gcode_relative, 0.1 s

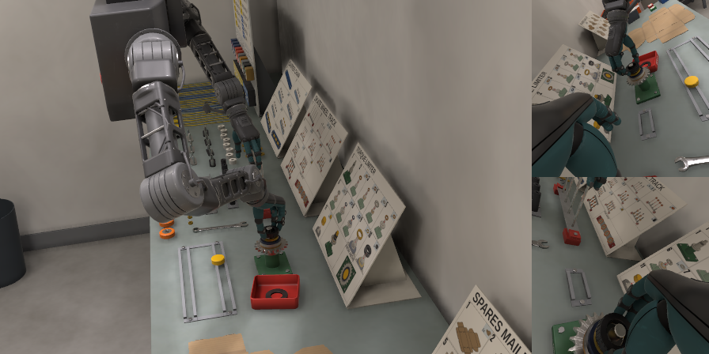R 276 -143 122, 1 0 -100, 69 72 0, 41, tips 16 19 124, 23 77 125, 5 75 125, -11 43 55. L 262 176 198, 1 0 -100, -34 94 -1, 96, tips 15 12 123, 23 -106 124, 6 -107 126, -10 -40 66. Camera 85 -1766 1024, 11 90 -41, 98 -16 -9

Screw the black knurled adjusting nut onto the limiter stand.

T1 G91 G1 X0.2 Y-0.5 Z0.1 A0.1 B-0.1 C-10.8 S26.4
T1 M100 (thumb) -0.7 -1.3 1.0
T1 M100 (index) 0.6 1.5 0.1
